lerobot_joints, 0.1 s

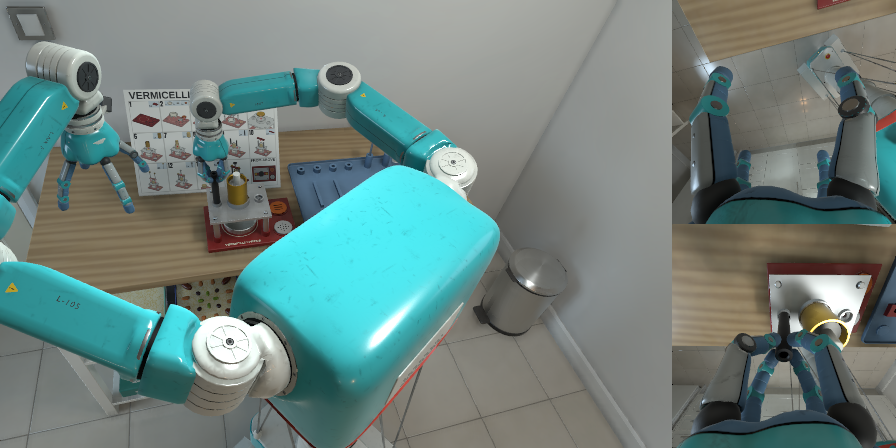R joints 96 27 -87 65 -77 81 42, 543 -73 208, 0 0 -100, -97 -23 0, 15, tips 0 -14 124, 14 0 124, 0 14 124, -14 0 123. L joints 98 57 -60 93 -72 109 -28, 449 207 410, 0 0 -100, 0 -100 0, 126, tips 0 73 123, 73 0 123, 0 -73 123, -73 0 123. Torso joints 485. Base. Camera -186 401 973, 39 -56 -73, -73 -67 12
{"right_j1.pos": 95.8, "right_j2.pos": 27.4, "right_j3.pos": -87.1, "right_j4.pos": 65.2, "right_j5.pos": -77.4, "right_j6.pos": 81.1, "right_j7.pos": 41.9, "right_grip.pos": 12, "right_thumb_x.pos": 0.0, "right_thumb_y.pos": -13.9, "right_thumb_z.pos": 123.5, "right_index_x.pos": 14.0, "right_index_y.pos": 0.0, "right_index_z.pos": 123.6, "right_middle_x.pos": 0.0, "right_middle_y.pos": 14.1, "right_middle_z.pos": 124.2, "right_ring_x.pos": -14.3, "right_ring_y.pos": 0.0, "right_ring_z.pos": 123.3, "left_j1.pos": 97.9, "left_j2.pos": 56.6, "left_j3.pos": -60.0, "left_j4.pos": 92.8, "left_j5.pos": -71.8, "left_j6.pos": 109.1, "left_j7.pos": -27.9, "left_grip.pos": 100, "left_thumb_x.pos": 0.0, "left_thumb_y.pos": 72.7, "left_thumb_z.pos": 123.1, "left_index_x.pos": 72.8, "left_index_y.pos": 0.0, "left_index_z.pos": 123.1, "left_middle_x.pos": 0.0, "left_middle_y.pos": -72.8, "left_middle_z.pos": 123.1, "left_ring_x.pos": -72.8, "left_ring_y.pos": 0.0, "left_ring_z.pos": 123.1, "t1.pos": 484.7, "forward.pos": 0.0, "left.pos": 0.0, "turn_left.pos": 0.0}

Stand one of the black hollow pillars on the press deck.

{"right_j1.pos": 96.8, "right_j2.pos": 27.8, "right_j3.pos": -86.6, "right_j4.pos": 65.1, "right_j5.pos": -76.8, "right_j6.pos": 82.2, "right_j7.pos": 41.8, "right_grip.pos": 16, "right_thumb_x.pos": 0.0, "right_thumb_y.pos": -18.0, "right_thumb_z.pos": 122.5, "right_index_x.pos": 17.0, "right_index_y.pos": 0.0, "right_index_z.pos": 122.6, "right_middle_x.pos": 0.0, "right_middle_y.pos": 17.1, "right_middle_z.pos": 123.2, "right_ring_x.pos": -16.6, "right_ring_y.pos": 0.0, "right_ring_z.pos": 123.0, "left_j1.pos": 97.9, "left_j2.pos": 56.6, "left_j3.pos": -60.0, "left_j4.pos": 92.9, "left_j5.pos": -71.7, "left_j6.pos": 109.1, "left_j7.pos": -27.8, "left_grip.pos": 100, "left_thumb_x.pos": 0.0, "left_thumb_y.pos": 72.7, "left_thumb_z.pos": 123.1, "left_index_x.pos": 72.8, "left_index_y.pos": 0.0, "left_index_z.pos": 123.1, "left_middle_x.pos": 0.0, "left_middle_y.pos": -72.8, "left_middle_z.pos": 123.1, "left_ring_x.pos": -72.8, "left_ring_y.pos": 0.0, "left_ring_z.pos": 123.1, "t1.pos": 484.6, "forward.pos": 0.2, "left.pos": 0.0, "turn_left.pos": 0.0}
